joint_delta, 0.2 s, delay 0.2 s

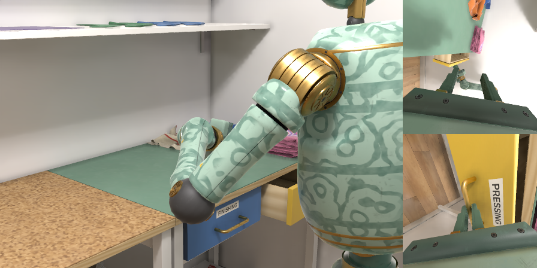R joints 46 76 -119 109 -36 -60 64, 307 -418 699, 75 -1 -67, 67 1 75, 10. L joints 38 29 -48 111 98 -55 62, 428 -38 944, 9 -94 -33, 0 -33 94, 51. Torso joints 307. Base. Camera -367 1055 1312, 63 -74 -24, -76 -64 0

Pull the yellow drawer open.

R445517487520466452542490 L499501500503498500502500 B500500500
